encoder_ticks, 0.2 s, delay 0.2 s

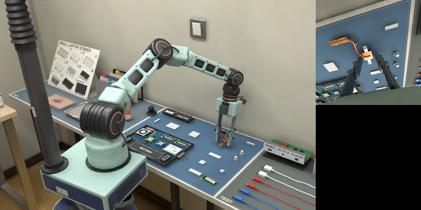R joints -5 70 -46 69 43 71 -32, 561 -196 815, -20 4 -98, -18 -98 0, 46. Torso joints 361. Base. Camera -665 -659 1655, 75 49 -45, 52 -85 -6
1997,2839,1523,2836,2542,2854,1678,46,361,0,0,2048

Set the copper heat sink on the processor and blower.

1997,2839,1523,2836,2541,2853,1678,24,361,0,0,2048
